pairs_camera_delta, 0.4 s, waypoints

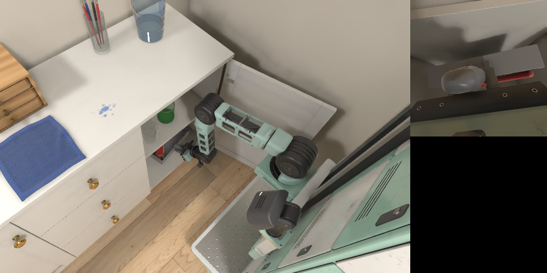R -144 67 1617, -71 -9 70, -56 68 -48, 22. Camera 1621, 11 -50 -86

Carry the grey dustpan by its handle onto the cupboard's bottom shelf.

position x=-65 y=-12 z=+39 rotation rx=-0.4 ry=+3.4 rz=+7.6 grip=-21
